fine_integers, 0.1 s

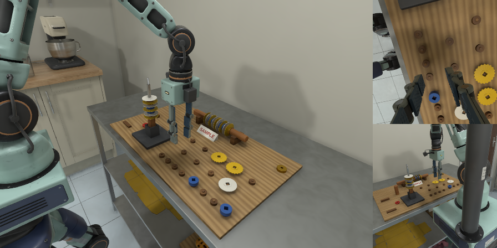R 431 -92 143, 0 1 -100, 100 4 0, 41. Base. Camera 92 -548 510, 54 68 -50, 79 -62 1
43122,-9242,14305,-21693,-22631,-71,4108,0,0,0

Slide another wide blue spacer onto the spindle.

42116,-13514,11296,-22297,-22091,45,4108,-9,-4,0
